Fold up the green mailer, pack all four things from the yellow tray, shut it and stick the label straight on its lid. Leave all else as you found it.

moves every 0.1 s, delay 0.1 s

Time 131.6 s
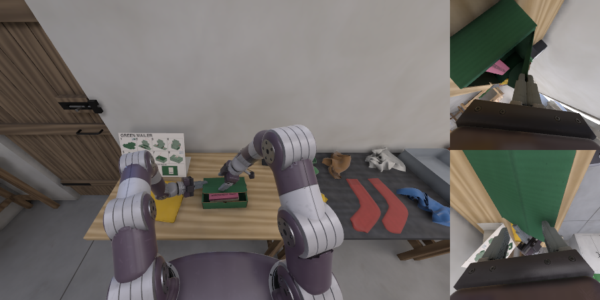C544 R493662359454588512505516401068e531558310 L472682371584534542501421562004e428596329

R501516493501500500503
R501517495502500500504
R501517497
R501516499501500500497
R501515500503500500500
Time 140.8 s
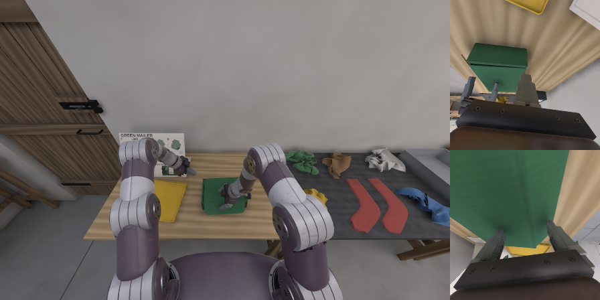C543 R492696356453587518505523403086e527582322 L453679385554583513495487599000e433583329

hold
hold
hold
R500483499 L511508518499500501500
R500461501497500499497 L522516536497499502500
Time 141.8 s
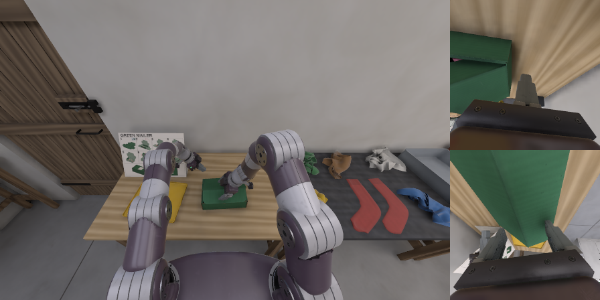C544 R492668356453586519506524403080e530559308 L471690400551586508495493600000e447603337

L554518501
R500498500 L548521496
L539521491
L523513492
L509505495500500500500
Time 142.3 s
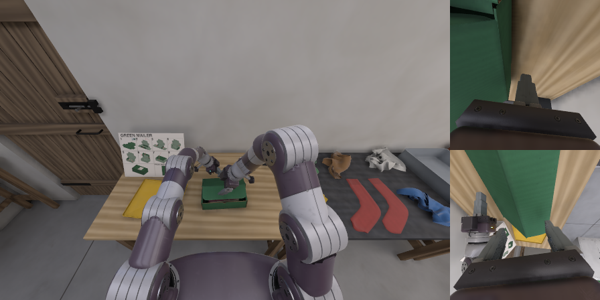C544 R492663357454587519505524403080e530557306 L495700399550586508495493600000e459610337

hold
hold
hold
hold
R500506498499500500497 L499500490
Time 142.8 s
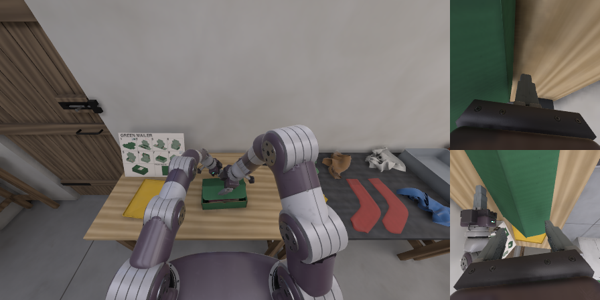C544 R492663357454587519505524403080e530557307 L496701399550586508495494600000e459610338

R499514497497500500496 L499502484
R499518496496500500497 L499501487
R499517497497500500500 L500500494
R500515500499500500497
R500512502502500500500
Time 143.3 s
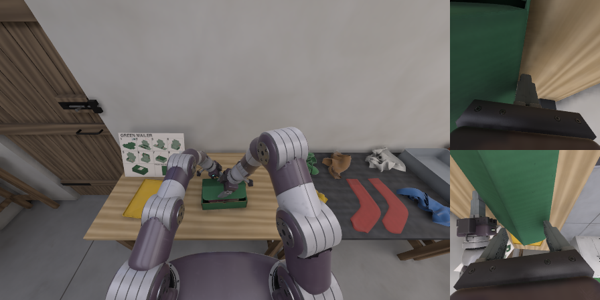C544 R491671356454587514506519402071e529562312 L495702394550586508495493600000e459606337

R500511503504500500497
R500510504504500500500
R500510506505500500497
R500509506505500500500
R500505504
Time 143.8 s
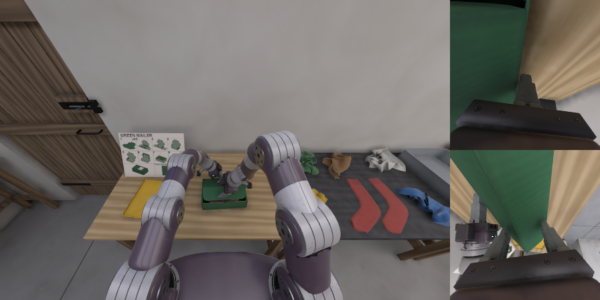C544 R491677359453586520506526404065e528567314 L496702394550586508495493600000e460606337

hold
R500499500501500500500
hold
hold
R500502503503500500497
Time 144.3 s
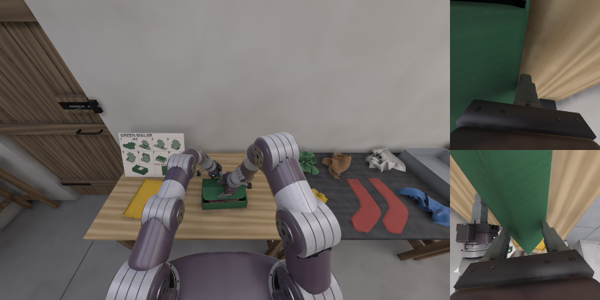C544 R491677359453586521506527404065e528567315 L495702395550586508495493600000e459606337

R500504507505500500500
R500504509505500500500
R500503509505500500497
R500501506
R500499503502500500500
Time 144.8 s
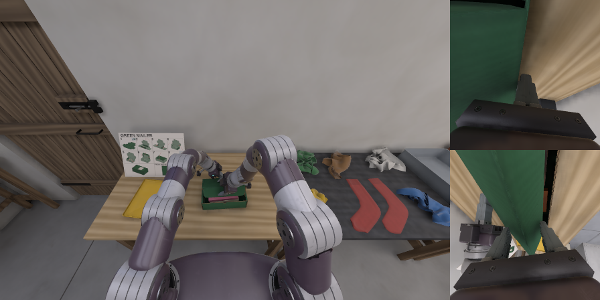C544 R491679363453584527506533406060e528570315 L495702395550586508495493600000e459607337

hold
R500500501501500500497
hold
R500499501501500500497
hold
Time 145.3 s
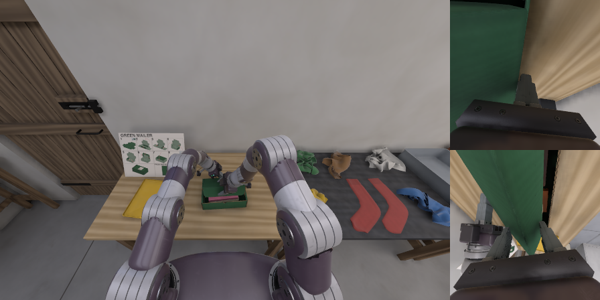C544 R491679363453584526506533406056e528570315 L495702395550586509495493600000e459607337

hold
hold
R500500501503500501500
R500505499507500501500
R500510496512500501500
R500513495515500501500
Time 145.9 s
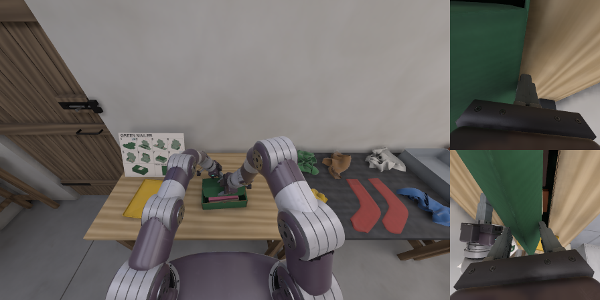C544 R491681362452582531506538408056e528573313 L495702395550586509495493600000e459607337

R500514495515500501500
R500514496515500501500
R500514497514500501497
R500508499509500500496
R500502500504500500508
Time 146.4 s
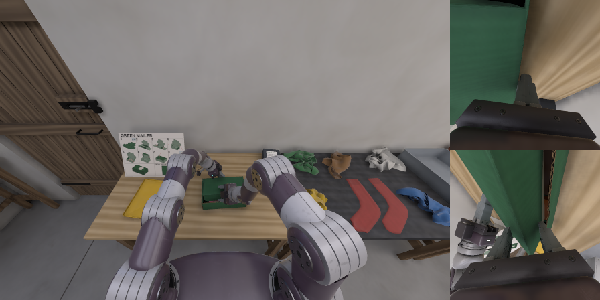C544 R491688360451571550505560420055e527583307 L495701395550586508495493600000e459607337

R499499501501500500500
hold
hold
hold
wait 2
R499499500493500500510
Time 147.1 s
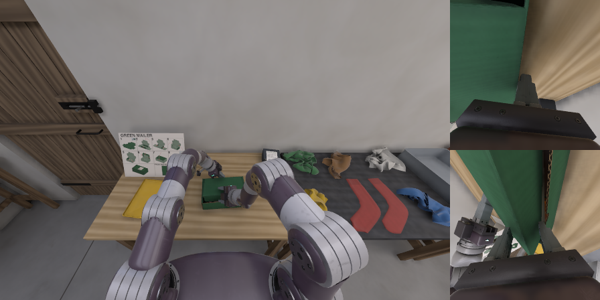C544 R491689359452571551505560420055e527583307 L495701395550586509495493600000e459607337

R499498498485499500500
R500499496481500499500
R501500496480500498500 L499497500
R500503496480500498490 L492485508500499500500
R501505495481500499500 L481472515
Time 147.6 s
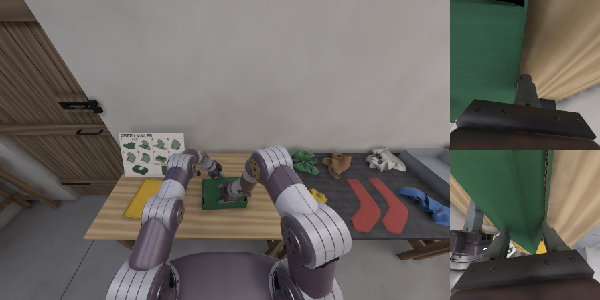C544 R491689358453585523506530405057e526577316 L493698397550586509494493600000e458606337

R502508492487500499509 L466470509
R502511489493500499522 L454475499
R501512488 L449478492500500500500
R500511489499500500503 L449479488501500500500
R501511492 L453482480501500499500
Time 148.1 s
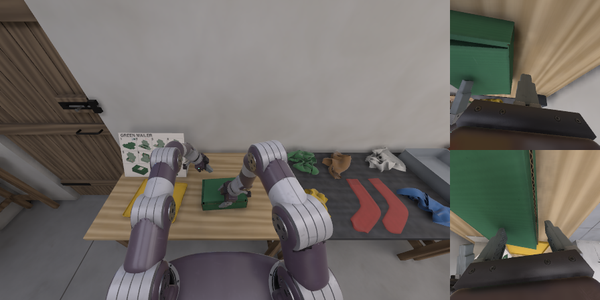C544 R492694354454587515507521402082e526579321 L472687397550586510493492599000e445595335

R501511495 L457484473502501498500
R501507497 L461485465503501498500
L466486462503501498500
L479491473
L493496489
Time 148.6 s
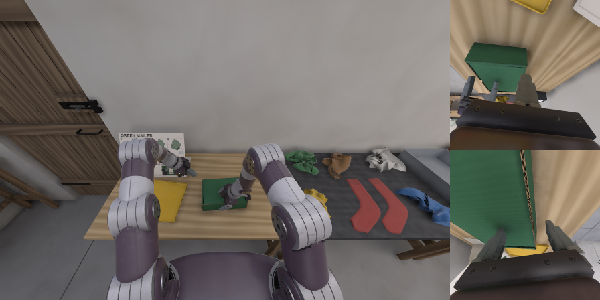C544 R492697354453587516507521402083e526582322 L453680382553584514494487599000e433581327

hold
hold
hold
hold
R505479495
R512460495501501500494
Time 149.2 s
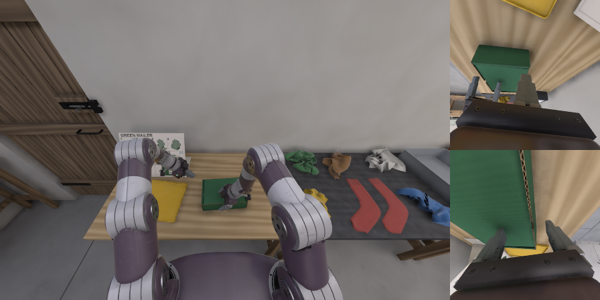C544 R492696353454587515507521402082e527579320 L453680382553584513494488599000e433581327

R526463509506502499500
R540479525511504498492
R548490535514505497500
R551494537515505497494
R551495536515505497500
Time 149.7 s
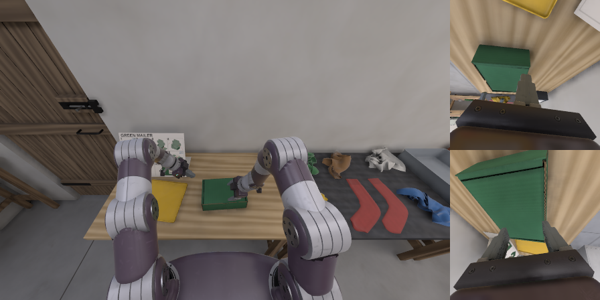C544 R509683363457585532502536407064e539572316 L453680382553584513494488599000e433581327

R550495536516506497494
R550494536516506496500
R551493536516506496494
R551492536516507497500
R551491536516507497494
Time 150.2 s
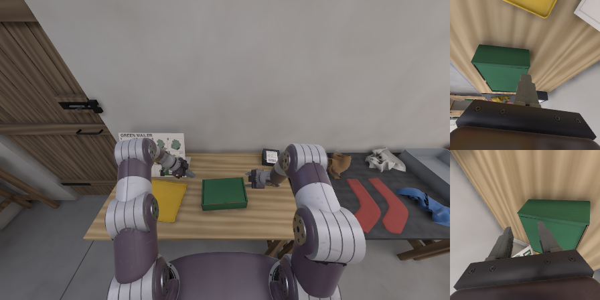C544 R535681382466575557496559420052e552578315 L453680382553584513494488599000e433581327

R551491536516506496500
R551491536516506496494
R551490535516506497500
R551490535516506497494
R552490535516507497500
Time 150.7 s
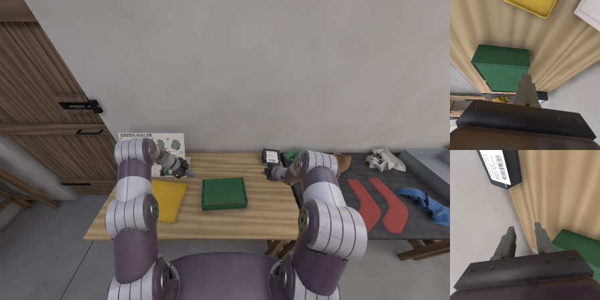C544 R561677400475558578493579439034e564588318 L453680382553584513494488599000e433581327

R548491532515507497500
R531492519510504497500
R512495506
L499499498
R500498500501501500500
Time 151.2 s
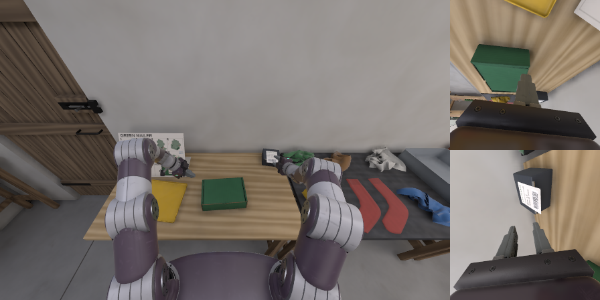C544 R577675410483545587493588453034e569595319 L453680381553584513494488599000e433581326

hold
hold
R502515503507500499500
R503532508515500498497
R504541510518500497500
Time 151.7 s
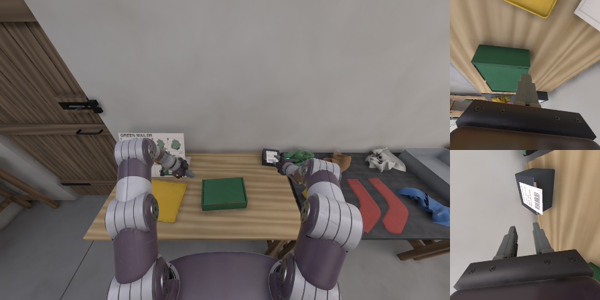C544 R578679412483540590493591459034e571605321 L453680382553584513494488599000e433581327

R505539511518501497494
R506531519516501497500
R506520526512501498493
R504510524
R502503516
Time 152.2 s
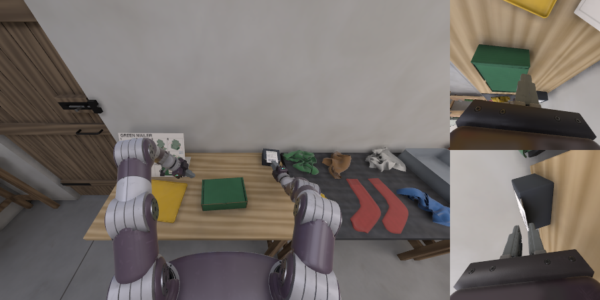C544 R580695423484516597497599483018e571635324 L453680381553584513494488599000e433581326

R501498508501501500500
hold
hold
R500499499500500500482
hold
hold
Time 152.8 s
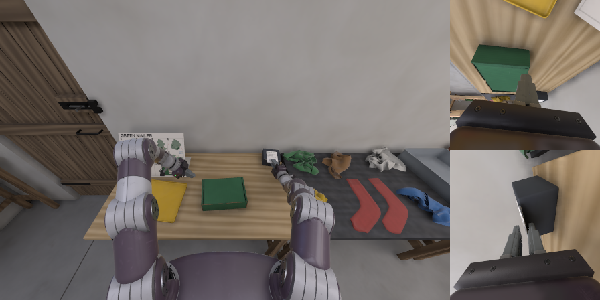C544 R581695426485515598497599484018e571637325 L453680381553584513494488599000e433581326

hold
hold
hold
hold
hold
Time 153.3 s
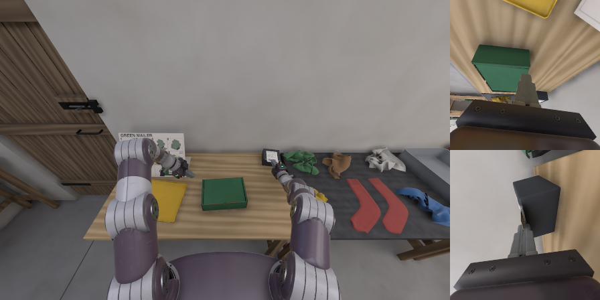C544 R581694426485514598498599485000e571637325 L453680382553584513494488599000e433581327

R500495499495500501500 L505500500501500499500
R500488501491500502500 L509501500
R500477501492500501500 L511502500
R500469501 L511501499501500500500
R499463497505500499500 L511501500
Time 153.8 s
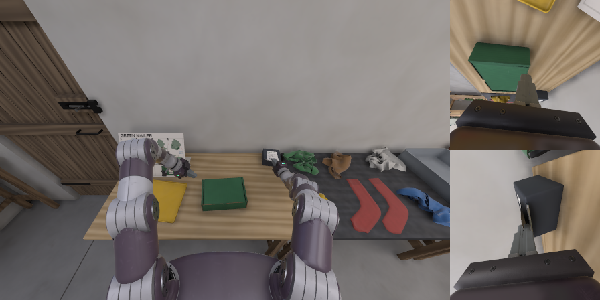C544 R581689427485523596496597476000e571624326 L456681382554583514494488599000e435581327

R496462491511500499500 L512501501501500499500
R481475480509498499500 L512502501501500499500
R465490471505497499500 L511502500
R456498466503496500500 L510501500
R453499465502496500500 L511501501501500499500
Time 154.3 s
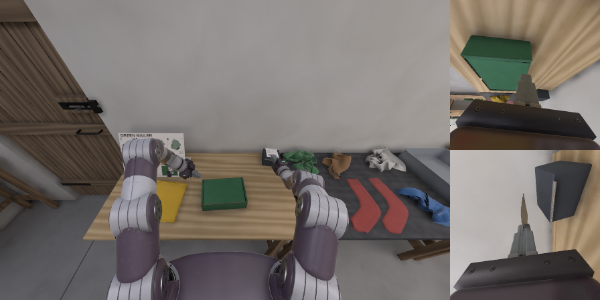C544 R569677416482513598498599487000e566613322 L463682383554583514494486599000e438582328

R453500465502496500500 L511501501
R454500465502495500500 L511502500
R455500465502495500500 L512502500501499500500
R455500465501496500500e477496488 L512502500
R454500465501496500500e475497489 L511501501502500499500e504501500
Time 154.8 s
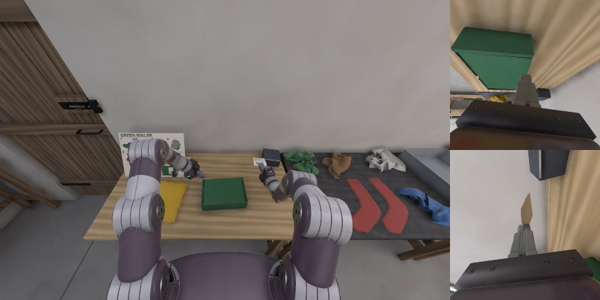C544 R548678400477511597499599488000e555608317 L469683383555582516494485599000e442583329

R454500464502495500500 L511501501
R454499464502495500500 L511501501
R455497465502496500500 L511501501
R455497465502496500500 L512502500501500500500
R455498465502495500500e468499493 L512502500501500499500e504502500
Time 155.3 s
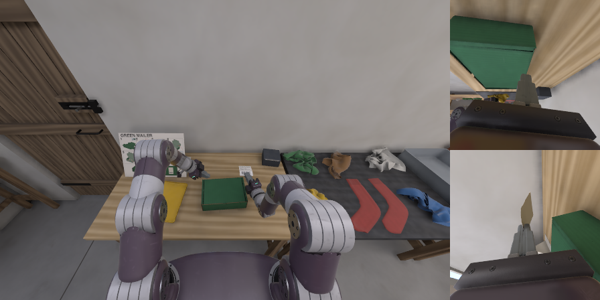C544 R524678382471510595500600490000e540605311 L475684384556581517494484599000e445584330

R455498464502495500500 L512501500
R455498465502496500500e463502490 L511501500501500499500
R454502464502496500500e461505488 L507501500
R458506467501496500500e460509491
R473505478501497500500e474508495 L500499499
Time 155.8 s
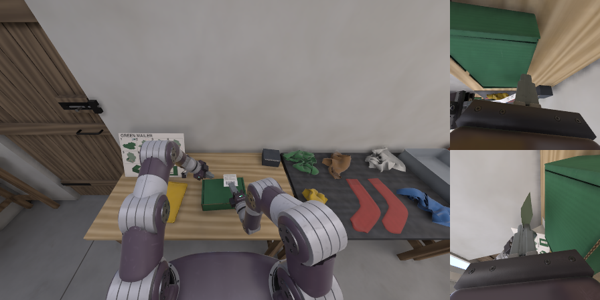C544 R501678364464507593501600492000e521606306 L480686385557581518494483598000e448585330

Re490504499
R500500498
hold
hold
hold
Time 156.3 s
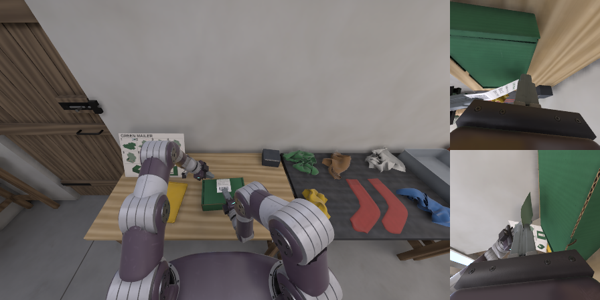C544 R496680361463507592501600493000e518608306 L480686385557581518494483598000e447585330

R498515503 L518500498
R496529505 L537501497
R498531503 L545504495
R501523498 L540506494
R501512496 L525513492
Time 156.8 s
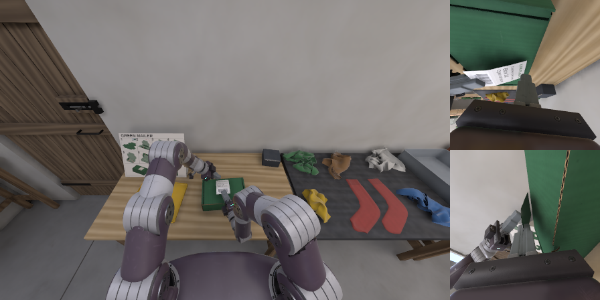C544 R495690363462506592500600493000e517619307 L494688384556581518494483598000e458586330

L510518492
L501517495
L500512498
L500507498
hold
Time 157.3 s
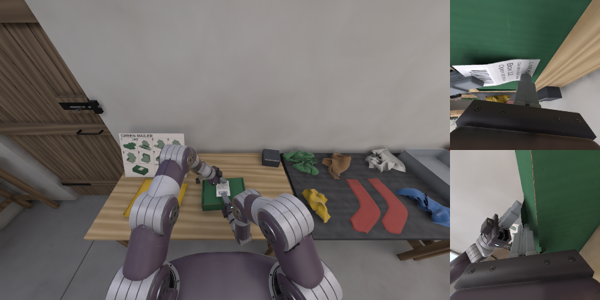C544 R495692362463507592501600493000e517620308 L498695382557580518494483598000e460591332

hold
R500498500 L500502499
R500496500500500500512 L500503499
hold
hold
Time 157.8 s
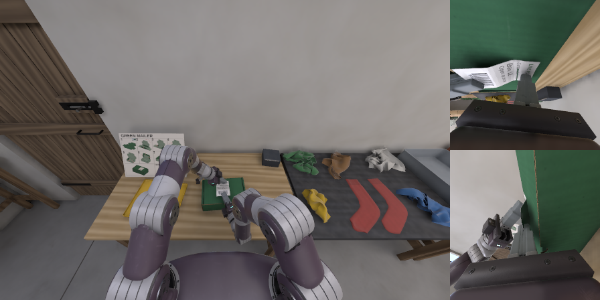C544 R495691363462507592500600493012e517619308 L498695382557580518493482598000e459592332

hold
R501499498
R502499488
R502499477
R503499469
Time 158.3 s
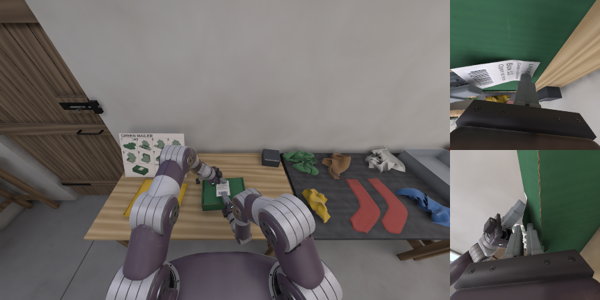C544 R496691359462507592501600493012e516619306 L498695382557580518493483598000e459592332

R502500469500500500488
R502506475496500499500
R502513483492500499500
R501520495491500500500
R500524503492500500500 L501503497
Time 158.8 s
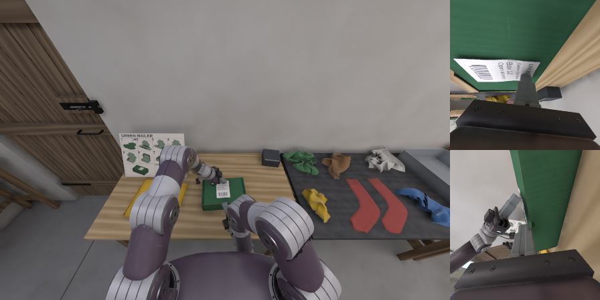C543 R496695347463514592501599485000e512620302 L498695382557580518493482598000e459592333

R500516504 L501503491
R500505501498500499500 L502503484
L502504478
R500500501 L502504476
L502504476
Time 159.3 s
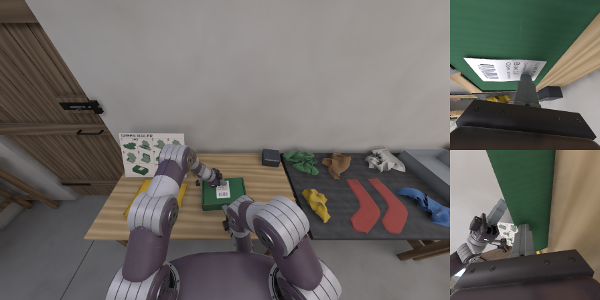C544 R496701348463520591502598480000e512622302 L498695377557580519493481598000e460589330

L502504476
L503504476
L503504476
L502504477
L502504477
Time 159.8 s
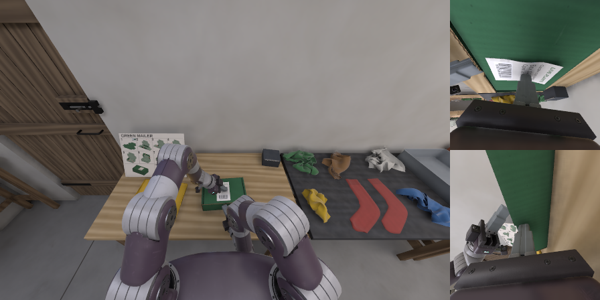C544 R496701348463520591502598479000e512622303 L499696367557580519493482598000e461586327

L502503477
L503504478
L502504484
hold
hold
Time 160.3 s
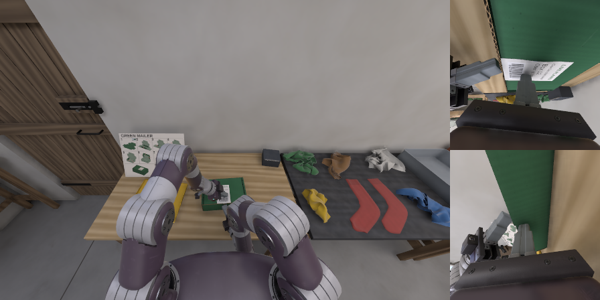C544 R496701348463520591502598479000e512622302 L500696360557580519493481598000e462584325

hold
R518485499494500501500 L500497497
R537472499488499501500 L499492500
R547465508483498502500 L499491505
R546468519480498503500 L500493508
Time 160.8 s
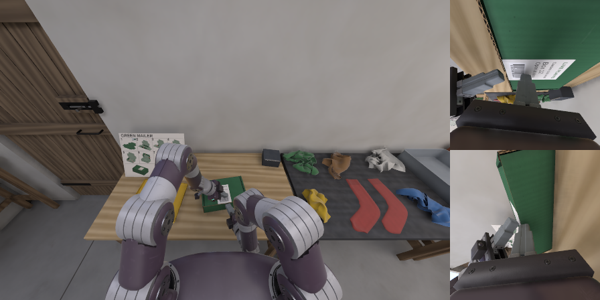C544 R506694348462530587502595468000e528606308 L500694360557580518493483598000e462582324

R541474532477497502500e563435513 L499495509e499500501
R536480542476496502500 L498496509
R531485549474496502500 L498496509500499500500
R526489552473497501500 L499496509
R517493552474497500500 L499496509
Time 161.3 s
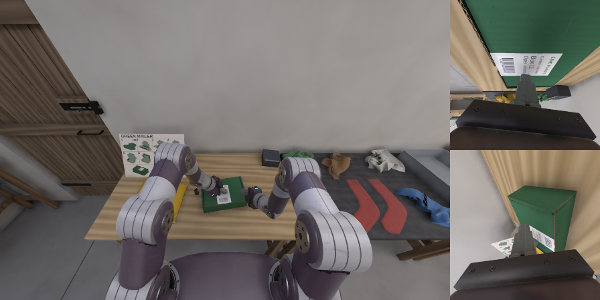C544 R525684369455561565501573432000e550581315 L499693365556581518493483598000e461583325

R508497551475497500500 L499498509
R497502549476498500500 L499499509
R488505548477498500500 L499500508
R478508543478498501500 L498500508
R469513534479498501500 L498501508
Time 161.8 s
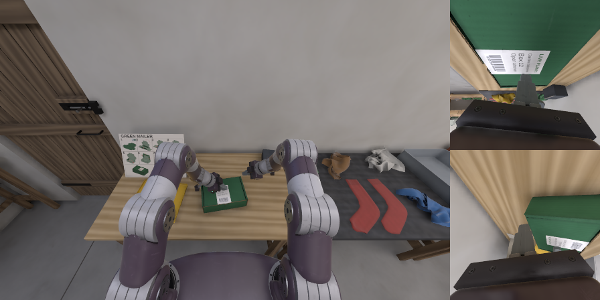C544 R525685395451582530505537407000e549589333 L499692370556581518493483598000e460584326

R459518520481498500500 L499501509
R449522506485499500500 L499501510
R446526493490499501500 L499503507
R452530482493499501500 L499506503
R466525478496499501500 L500509499
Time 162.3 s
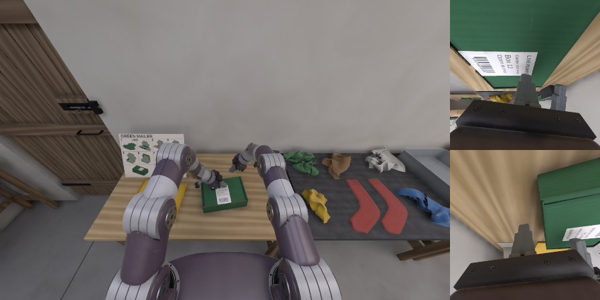C544 R503697401451587505507510401000e536613339 L498694374556581518493483598000e460588328

R484513482498500501500 L500510498
R496502489 L500508499
R500499494
hold
hold
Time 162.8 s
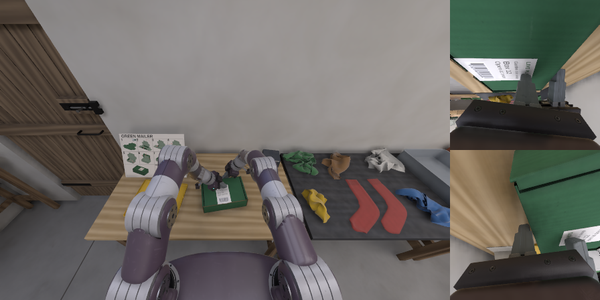C544 R496702396450587503507507401000e533612339 L498696375557580518493482598000e460590330

R497499498500494500500 L500505503
R495499497500490500500 L500505507500500501500
R495500497499492500500 L500505511
L499505513
L500505515
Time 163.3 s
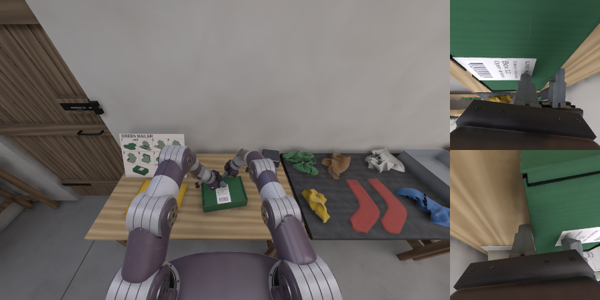C543 R495702397450587498517507402000e532617340 L498696378557581517494484599000e459591332

R499501496 L500505516
L500505516
L500505517
hold
hold
